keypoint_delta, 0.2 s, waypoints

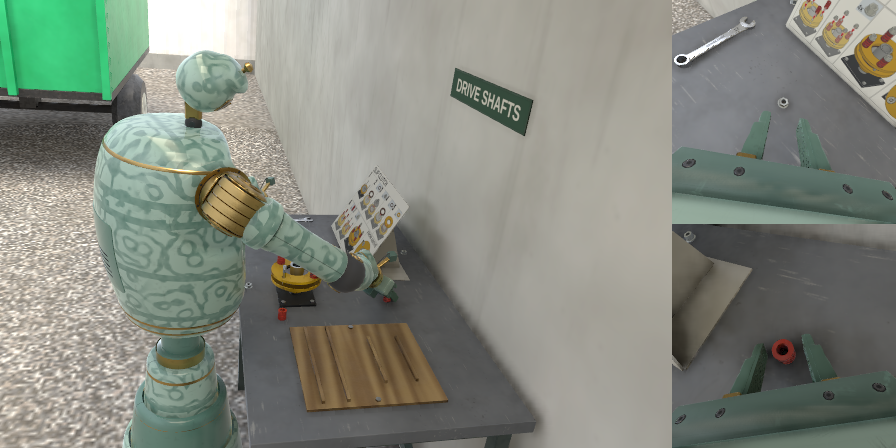R 244 867 1469, 49 71 51, 72 0 -70, 44. L -119 777 1739, 47 71 52, 74 0 -67, 33. Base. Camera 890, 4 40 91, 100 -10 0

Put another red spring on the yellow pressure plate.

R500500500517500482481500517 L500500500 B500500500
